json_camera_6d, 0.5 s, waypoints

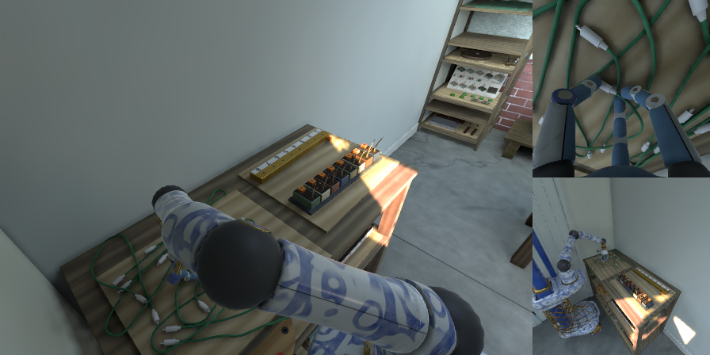R -182 252 750, 7 79 61, -82 -30 49, 24, tips 0 -41 151, 9 3 147, -9 2 147. Base. Camera 1537, -3 -78 -63
{"arm": {"position": [-0.182, 0.252, 0.750], "rotation": [-0.566, 0.531, -0.630, -0.821, -0.300, 0.485], "gripper": 0.024, "thumb": [0.000, -0.041, 0.151], "index": [0.009, 0.003, 0.147], "middle": [-0.009, 0.002, 0.147]}, "base": [0.000, 0.000, 0.000]}

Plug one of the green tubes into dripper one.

{"arm": {"position": [-0.182, 0.257, 0.755], "rotation": [-0.566, 0.531, -0.630, -0.822, -0.311, 0.477], "gripper": 0.026, "thumb": [0.000, -0.047, 0.142], "index": [0.005, 0.003, 0.146], "middle": [-0.005, 0.003, 0.146]}, "base": [0.000, 0.000, 0.000]}
